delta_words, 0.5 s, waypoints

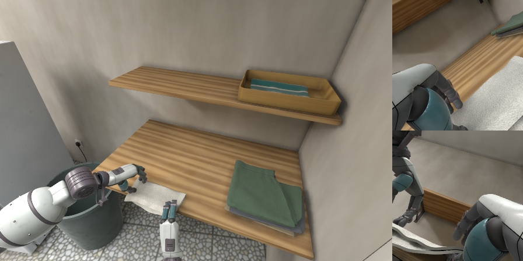R -89 704 438, -2 23 97, -1 -97 23, 27, tips 22 35 153, 30 82 154, 6 82 154. L -251 689 552, 22 94 27, -59 34 -73, 34, tips 21 -31 154, 30 -85 155, 5 -85 154. Base. Camera 1504, 1 57 82, 100 -2 0

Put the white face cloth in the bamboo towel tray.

R down 6 tipnear 1 close 16t500509500i500492500m500491500 L down 4 tipaway 0 open 6t500505501 B500500500
